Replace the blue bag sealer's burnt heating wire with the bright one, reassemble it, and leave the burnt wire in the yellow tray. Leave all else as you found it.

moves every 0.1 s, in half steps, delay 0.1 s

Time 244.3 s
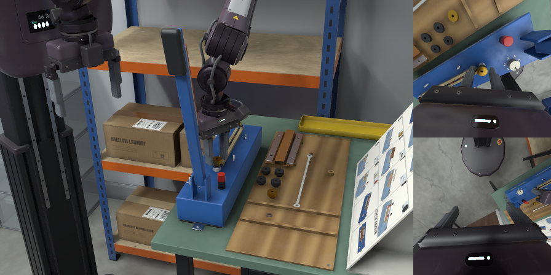C527 R442590460500600500572500570110e391472427 L501647503500600500415500448033e525543564

L498498499500616500500
L497498501500616500500
L497500501500616500500e503490490
L496498500500616500500
L498498499500616500480
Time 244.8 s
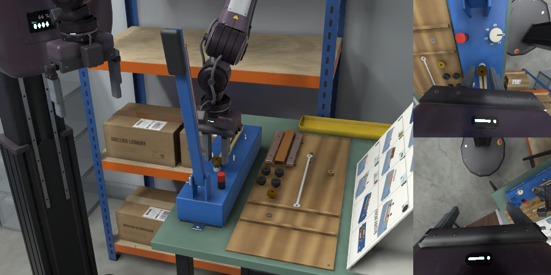C527 R442590461500600500572500570110e391472427 L501647503500600500416500554033e525541563

L497498501500616500500
L497498501500608500500
L497498501500566500500
L498498499500522500500
hold
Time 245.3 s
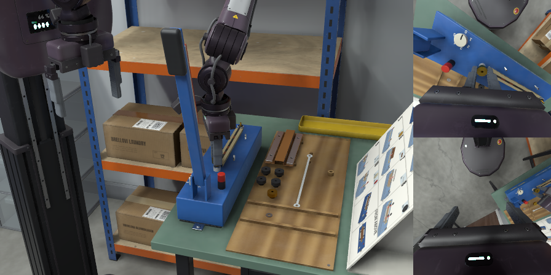C527 R442590460500600500572500570110e391472427 L501647503500600500486500599022e525540562

hold
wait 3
L498498499500450500500e500498496
L498498499500402500500
L497498501500388500500
L497498501501388498500
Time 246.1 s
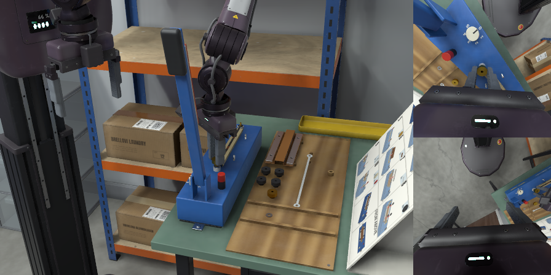C527 R442590460500600500572500570110e391472427 L501647503499600500442500581022e525540562

L497498501501388498500
L497498501500388500500e498504499
L497498501500388500500
L497498501500388500500
L497498501500386500500
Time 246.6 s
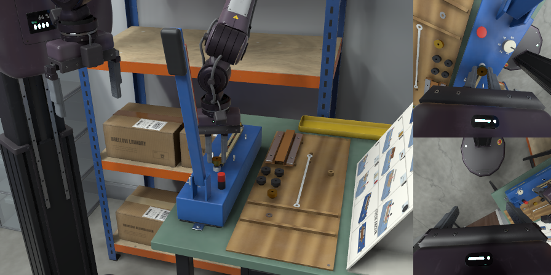C527 R442590460500600500572500570110e391472427 L501647503500600500401500487022e525542564

L497498501500388500500e499502497
L497498501500388500500
L497498501500388500500
L497498501500388500500
L497498501500388500500
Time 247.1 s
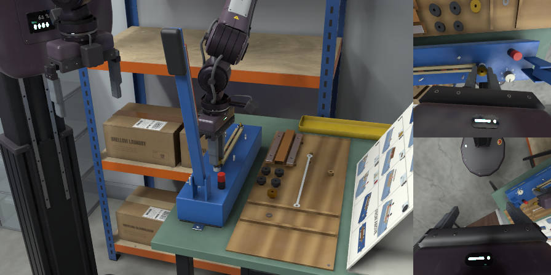C527 R442590460500600500572500570110e391472427 L501647503500600500466500406022e524544565

L497498501500388500500e499502497
L496498500500388500500
L496498500500388500500
L497500501500388500500
L497498501500388500500
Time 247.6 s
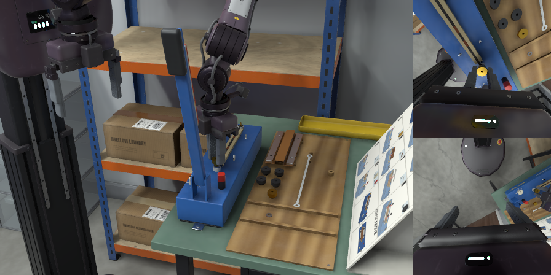C527 R442590460500600500572500570110e391472427 L501647503500600500567500426022e524545566

L497498501500388500500e501500498
L497500498500388500500
L497498498500388500500
L497498501500388500500
L497496501500388500500
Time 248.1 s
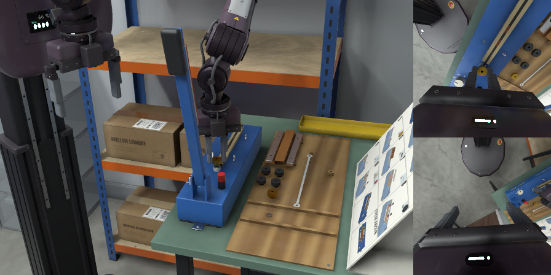C527 R442590460500600500572500570110e391472427 L501647503500600500597500525022e523547566

L497494501500386500500e500500500
L498494499500392500500
L498496499500434500500
L497498501500478500500
hold
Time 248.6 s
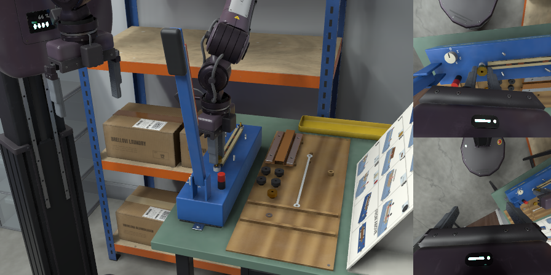C527 R442590460500600500572500570110e391472427 L501646503500600500546500589022e523547567

hold
L498484499500516500500
L501470498500536500500
L516470496500564500500
L532480493500590500500
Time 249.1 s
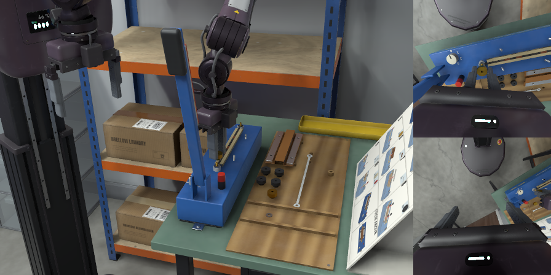C527 R442590460500600500572500570110e391472427 L502642503500600500563500578022e523546568

L544490488500600500500e504486493
L552496486500602500500
L555498485500604500500
L554500487499604497500
L548504489499604497500
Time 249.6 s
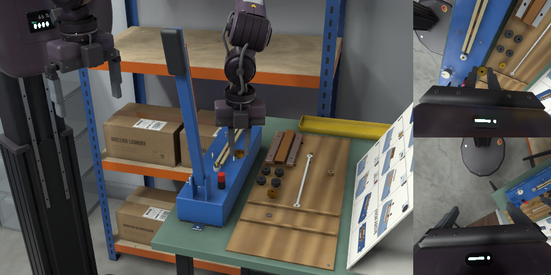C527 R442590460500600500572500570110e391472427 L516641499499600500600501492022e524543567

L538512490500604500500e507496483
L527524493500604500500e507498483
L516534496498604499500e505506480
L508546498498604499500e505508480
L500552500499604497500e505512475
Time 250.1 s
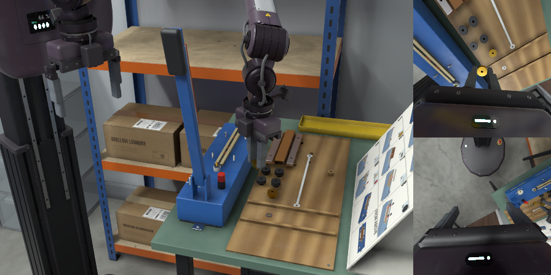C527 R442590460500600500572500570110e390472427 L525648497500600500547500412022e525543563

L497552501499598497500e505512475
L497548501500588500500
L497538501500560500500
L497532501500530500500
L497528501500512500500
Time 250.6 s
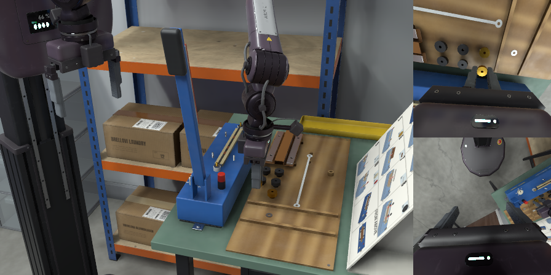C527 R442590460500600500572500570110e391472427 L525661497500600500473500404022e526546557

L497524501498504499500
L497514501
L496504500500500500512
hold
hold
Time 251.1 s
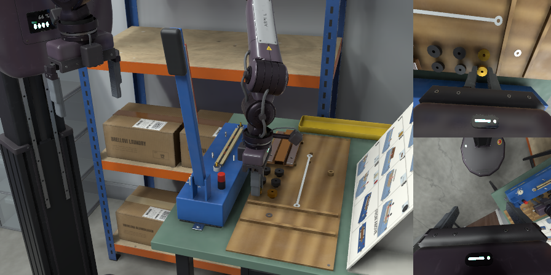C527 R442590461500600500572500570110e391472427 L525666497500600500470500405022e526549555

hold
hold
hold
L497472501
L497444501500500500489
L490414501
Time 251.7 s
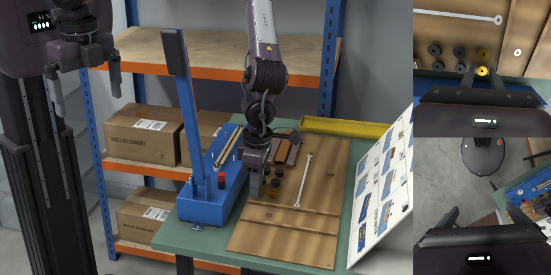C527 R442590460500600500572500570110e391472427 L525664497500600500470500405034e526548556

L475398507
L438422515
L403460524e494488518
L398492524
L415514520
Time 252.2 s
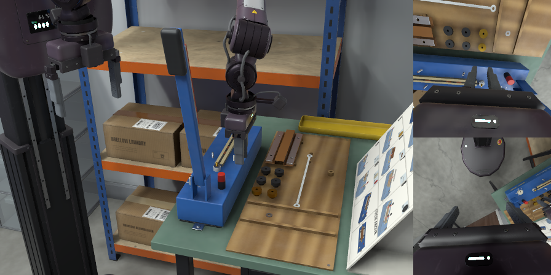C527 R442590461500600500572500570110e391472427 L512644501500600500470500405023e524541565

L449528512
L482530503
L497522501
L497510501
L497502501
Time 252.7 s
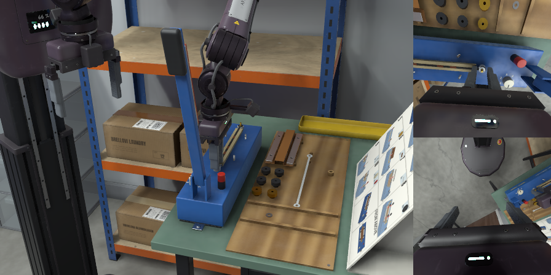C527 R442590460500600500572500570110e391472427 L501650503500600500470500405023e525544563

hold
hold
L497502501
hold
hold
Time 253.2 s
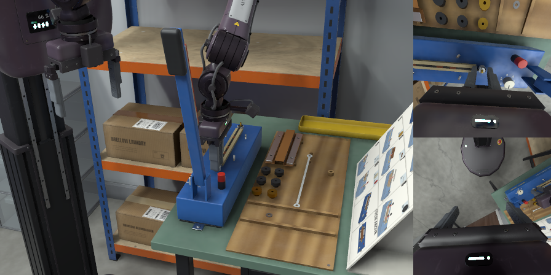C527 R442590460500600500572500570110e391472427 L501650503500600500470500405023e525545563

hold
L497502501500500500488
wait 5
L497502501500500500496
L497502501500500500505
hold
hold
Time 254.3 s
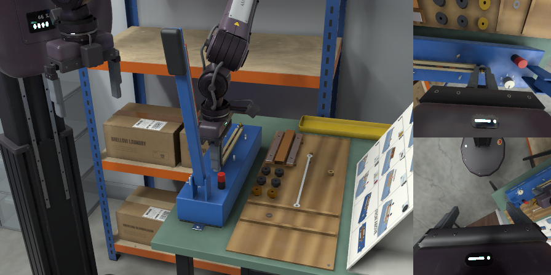C527 R442590460500600500572500570110e391472427 L501650503500600500470500405014e525545563

L497492501
L497482501
L497476501
L498476499
L506476490
L517476475
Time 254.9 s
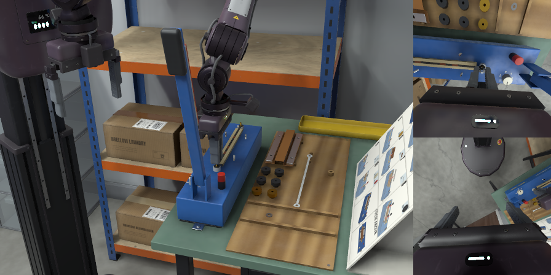C527 R442590460500600500572500570110e391472427 L501646503500600500470500405014e524543565

L536486454
L555496433e516494440
L563500423
L564506422
L550532439
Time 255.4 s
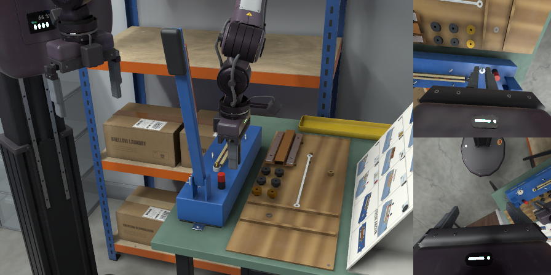C527 R442590460500600500572500570110e391472427 L513643489500600500470500405014e527542553

L532558461
L515576483
L502580497
L497564501
L496544502
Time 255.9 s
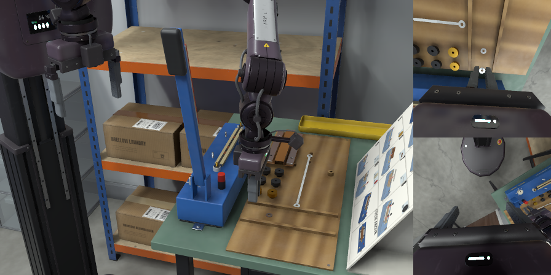C527 R442590460500600500572500570110e391472427 L522660479500600501470501405014e527550540

L497528501
L496518500e498504487
L497508501
L498502499500500500510
L497500501500500500509
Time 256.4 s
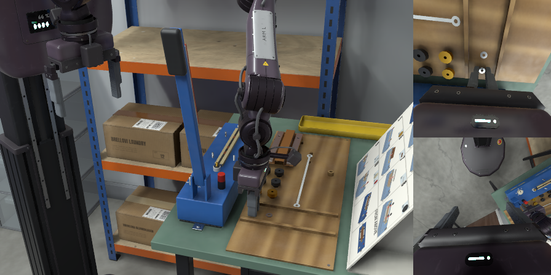C527 R442590460500600500572500570110e391472427 L522668479500600500470500405014e527553538

hold
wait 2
L497498501
hold
hold
L497476501500494500500
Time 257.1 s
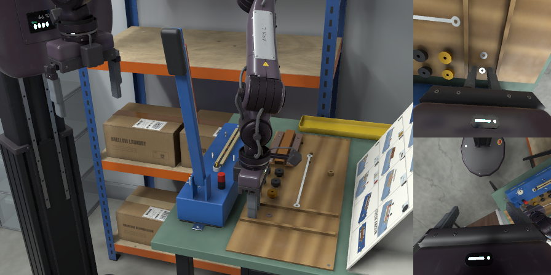C527 R442590460500600500572500570110e391472427 L522668479500600500470500405023e527553538

L497450501500486500505
L498422499500468500500
L497406505500446500500
L490416533500432500500
L482440566500428500500
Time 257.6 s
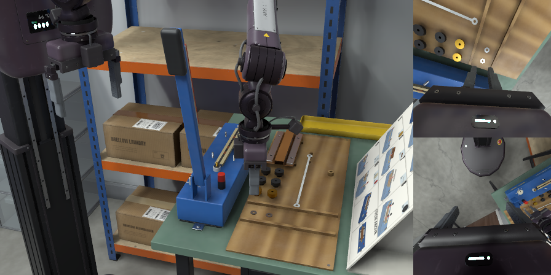C527 R442590460500600500572500570110e391472427 L521650480500600499501499400028e528547544

L477468591500430500500
L473490607502432501500
L471500613502432501500
L471500610502434501500
L471500610502434501500
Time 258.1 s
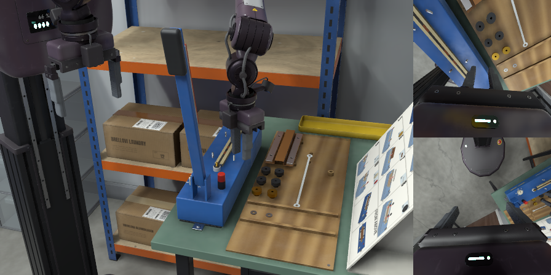C527 R442590461500600500572500570110e391472427 L515644508500600500563500423028e522543571

L471502606500436500500
L476514585500442500500
L484528560500450500500
L493532528500468500500
L496528507502488501488
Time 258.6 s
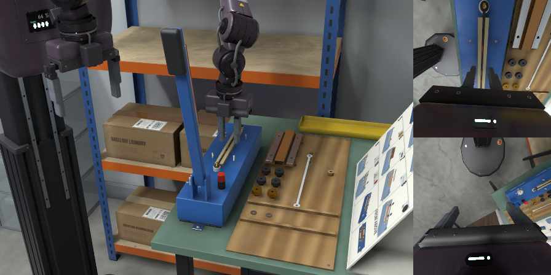C527 R442590461500600500572500570110e391472427 L509649531500600500594500467028e508538592

L498516499
hold
hold
hold
hold
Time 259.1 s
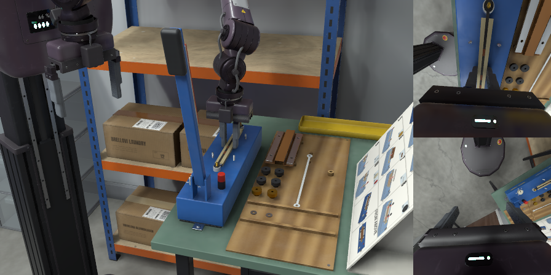C527 R442590460500600500572500570110e391472427 L510652531499600500595501470020e509538591

L498498499501500498495
hold
hold
hold
L497494501
L497488501503498499500
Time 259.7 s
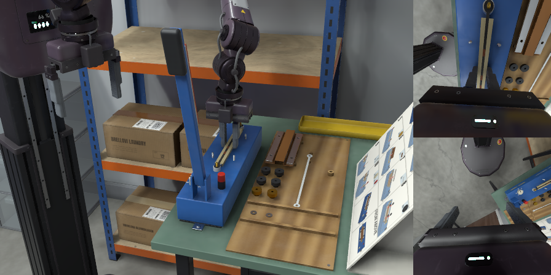C527 R442590460500600500572500570110e391472427 L510652531500600501595500470020e509539591

L495488501503496499500
L495494501501496498500
L496496500
L496498500502498501500
L498496499504500500500
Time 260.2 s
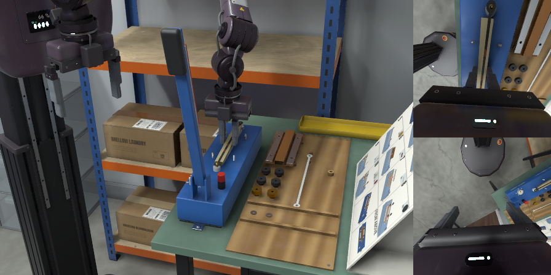C527 R442590460500600500572500570110e391472427 L509650531501600502596500472020e509538591

L500496500505502499500
L500498500504504498500
L499500497504506498500
L498502499
L500502500497502501500
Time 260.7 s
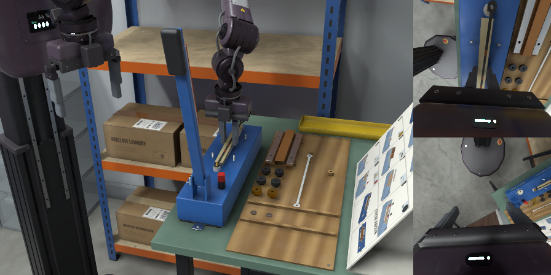C527 R442590460500600500572500570110e391472427 L509650531502600506595500470020e511540589

L497504501495500501500
L496504502495498501500
L497504501495498501500
L498504499495500501510
L497502501496500500507
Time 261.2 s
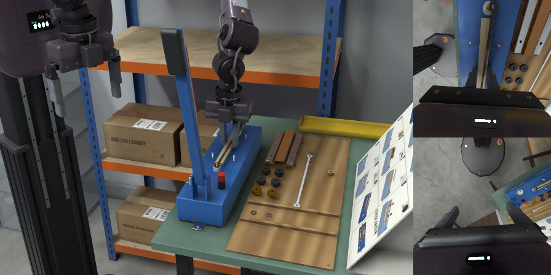C527 R442590461500600500572500570110e391472427 L510651531500600502595500470020e510539590

hold
L496498500500500500500
hold
L498498499
hold
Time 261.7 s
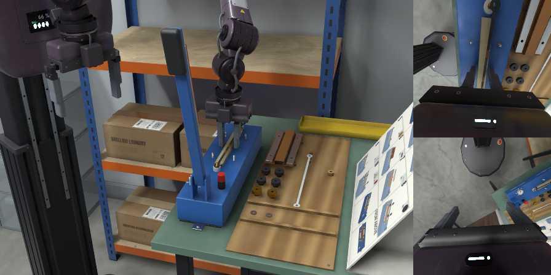C527 R442590460500600500572500570110e391472427 L509652531500600500595500470027e509539591

hold
L501490498505504499500
L504484498509506496493
L504488498506504497500
hold
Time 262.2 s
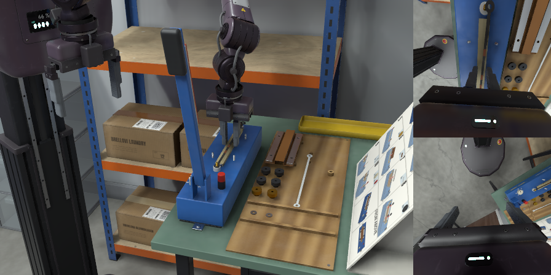C527 R442590460500600500572500570110e391472427 L510650530502600504594500467020e510539590

hold
L496500502500500500487
hold
hold
L496498500500500500497
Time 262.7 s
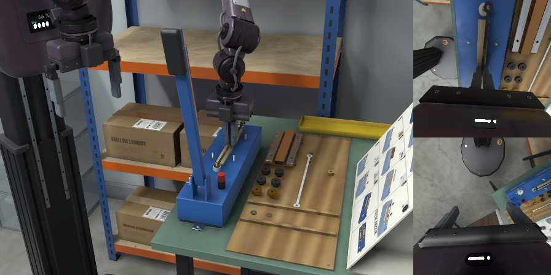C527 R442590461500600500572500570110e391472427 L510650530502600505594500467005e511539589

hold
hold
hold
hold
L498498499
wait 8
L497488501
L497478501
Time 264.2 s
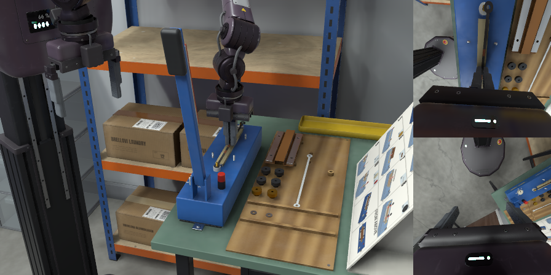C527 R442590460500600500572500570110e391472427 L510650530502600505594500467004e511539589

L497474501
L497476501
L497486501
hold
hold
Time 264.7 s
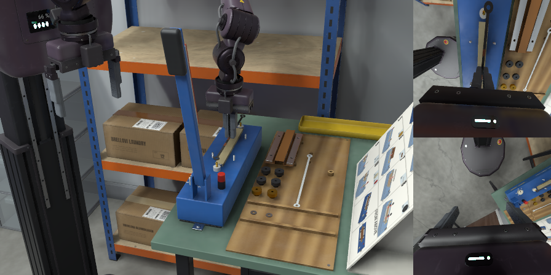C527 R442590461500600500572500570110e391472427 L510645531502600505594500467004e509538591

hold
hold
L511490509500484500500
L531482523500464500500
Re503502499 L557488542497448501500e471492530
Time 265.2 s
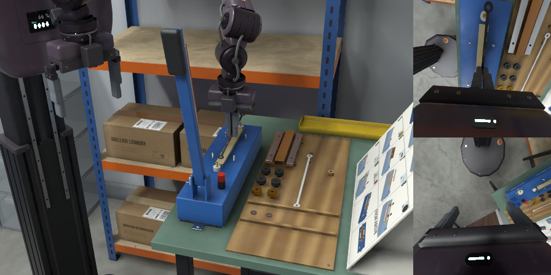C527 R442590460500600500572500570110e391472427 L513643532501600505597500475004e508538592

L578496557497436501500e469494530
L591498562498428499500e476496521
L594498566499426497500e486498513
L595498564499426497500
L595498564498426499500
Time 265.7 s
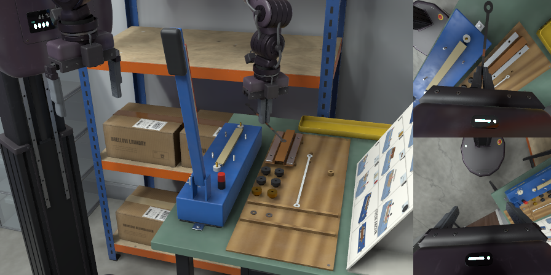C527 R442590461500600500572500570110e391472427 L536643548499600503592500539004e501536599

L594498566498426496500
L595498567499424497500
L595498567499424497500
L594498566499432497500
L594498566501458498500
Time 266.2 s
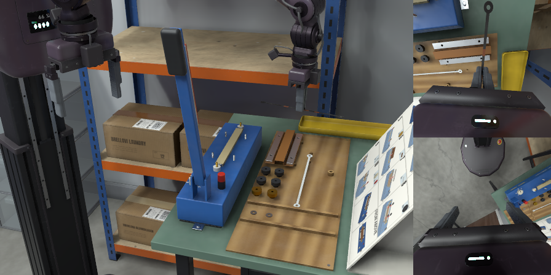C527 R442590461500600500572500570110e391472427 L564643567499600500542501591004e505536595

L592498565501486498500
L581512559501498498500
L569530552e555532409
L542538531
L519532511
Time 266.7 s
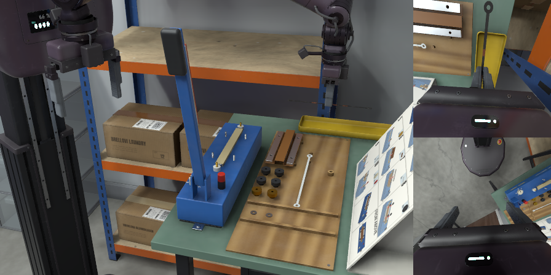C527 R442590461500600500572500570110e390472427 L587648582499600499530501595004e518543578

L498522503
L493506500
hold
hold
L510508494505500496500
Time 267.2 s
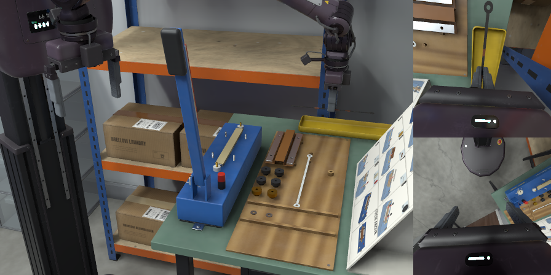C527 R442590461500600500572500570110e390472427 L588652583500600500530500595004e521546573

L525520489512500491500
L539532485519502488500
L544542484520502486500
L531546486513500489500
L513544494508500493500e491574437
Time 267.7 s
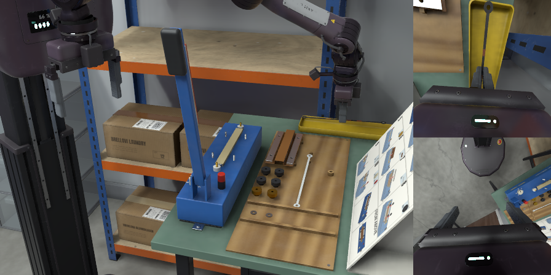C527 R442590460500600500572500570110e390472427 L597661580508599512530486594004e523555561

L501532498e487554462
L496520500e488534481
L496508500e494514494
L494500499500500500510
L495498497498500499509
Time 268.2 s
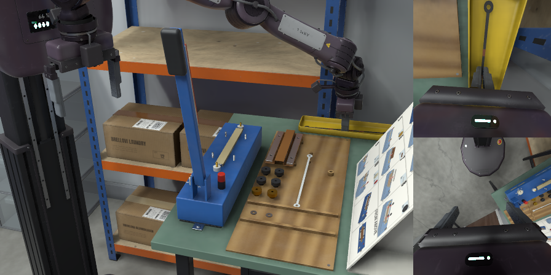C527 R442590461500600500572500570110e391472427 L599668579510598515530483594004e521567552

hold
hold
hold
hold
hold
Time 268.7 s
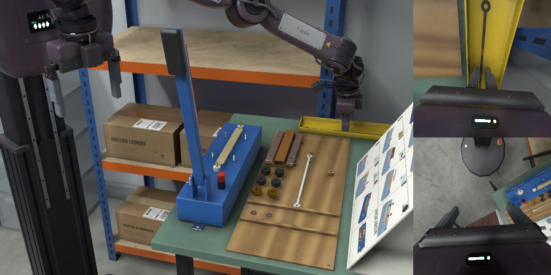C527 R442590460500600500572500570110e391472427 L599668579510598515530483594013e521566553

hold
L495478501500502500500
L492456498500508500500
L481446484499526502500
L469446466495548504500e496424579
L462450450495558504500e486446573
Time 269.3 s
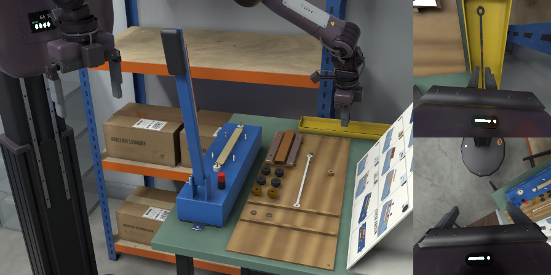C527 R442590460500600500572500570110e391472427 L597659577511599512544484589013e523553562

L446472425496566507500e483462553
L432492403495572509500
L427498395497572510500
L426500397499572509500
L425500399499572509500
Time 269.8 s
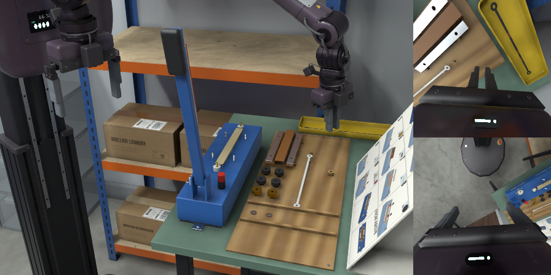C527 R442590460500600500572500570110e390472427 L581654553509600502590491543013e519542577

L425498403499570509500
L425498406499570509500
L434500415502564508500e516498468
L453506438501548505500e518498464
L473510463502532504500
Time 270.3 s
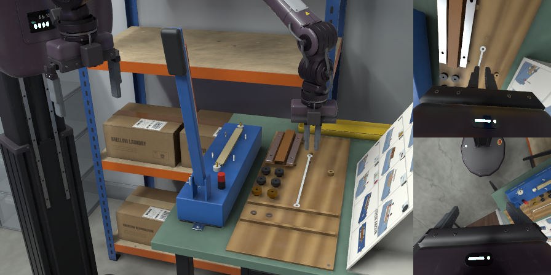C527 R442590460500600500572500570110e391472427 L562655528501600500598499479013e520542574

L485512486501514503500
L494510499
hold
L497500501500500500500
hold
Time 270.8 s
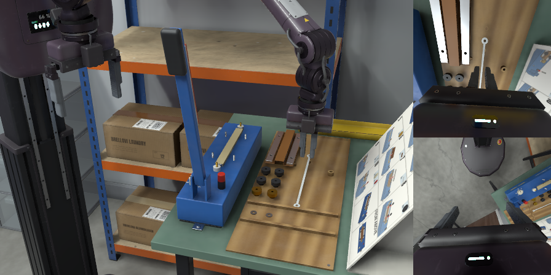C527 R442590461500600500572500570110e391472427 L560658525500600500595500470013e522542571

hold
L493512484503500499500
L488528472504500498500
L489530475504500498500
L491526483
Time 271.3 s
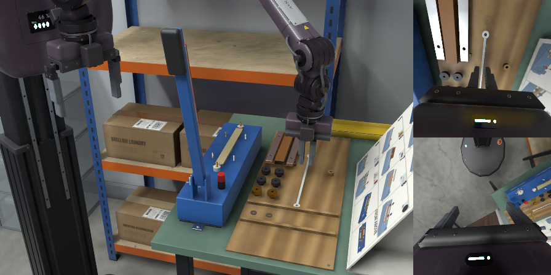C527 R442590460500600500572500570110e391472427 L559662521500600502595500470013e524544567

L495522493503500499500
L497520498
L498510499
hold
L497498501
